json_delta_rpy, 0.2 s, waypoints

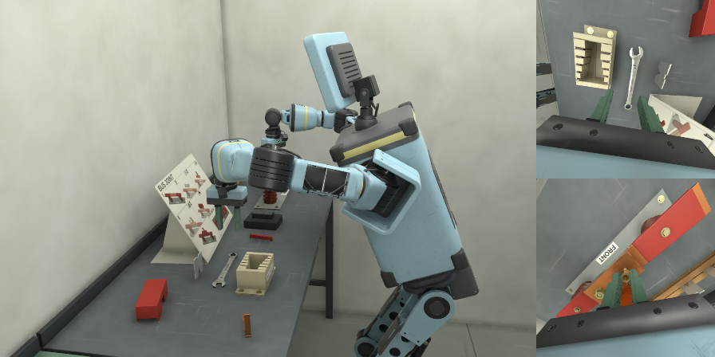R 511 -501 150, 1 1 -100, 48 88 2, 17. L 474 233 162, 0 0 -100, 100 -3 0, 43. Base. Camera 12 1521 724, 24 -93 -29, -97 -24 -4

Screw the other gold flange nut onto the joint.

{"right": {"position": {"x": 0.1, "y": -1.0, "z": -4.0}, "grip": 0.13}, "left": {"position": {"x": -0.1, "y": 0.0, "z": 0.0}}}
